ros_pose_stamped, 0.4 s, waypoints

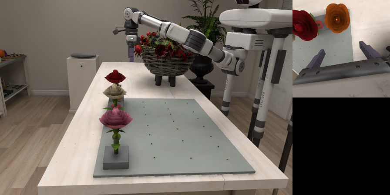R 796 -152 1176, 0 -1 -100, -17 -99 1, 110. Base. Camera 1086 1049 1381, -29 -90 -33, -95 30 4
pose: {position: {x: 0.7957, y: -0.1518, z: 1.1761}, orientation: {x: 0.996, y: -0.084, z: 0.001, w: 0.003}}
gripper: {position: 0.1096}
base: {forward: 0.0000, left: 0.0000, turn_left: 0.000}

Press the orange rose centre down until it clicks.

finished: true
